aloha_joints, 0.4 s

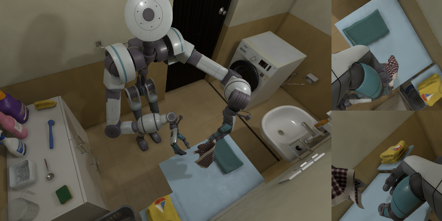R joints 29 23 -60 118 -49 -91 151, 588 -17 925, 88 30 -37, 33 -94 2, 32, tips 22 32 153, 30 84 154, 6 84 154. L joints 81 37 -48 106 82 -98 143, 687 40 1217, 2 -85 -52, -19 -52 83, 0, tips 21 -52 154, 29 -66 156, 5 -62 155. Torso joints 534. Base. Camera 851 -450 2055, -45 36 -82, 55 83 6
[1.414, 0.648, -0.835, 1.845, 1.434, -1.707, 2.494, 0.00, 0.021, -0.052, 0.154, 0.029, -0.066, 0.156, 0.005, -0.062, 0.155, 0.498, 0.402, -1.051, 2.065, -0.855, -1.581, 2.635, 0.27, 0.022, 0.032, 0.153, 0.030, 0.084, 0.154, 0.006, 0.084, 0.154, 0.534, 0.000, 0.000, 0.000]

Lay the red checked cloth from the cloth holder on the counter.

[1.410, 0.649, -0.835, 1.845, 1.433, -1.705, 2.493, 0.00, 0.025, -0.081, 0.141, 0.029, -0.045, 0.146, 0.007, -0.053, 0.150, 0.478, 0.262, -1.018, 1.962, -0.988, -1.654, 2.652, 0.27, 0.021, 0.031, 0.153, 0.030, 0.085, 0.155, 0.006, 0.085, 0.154, 0.535, 0.000, 0.000, 0.000]
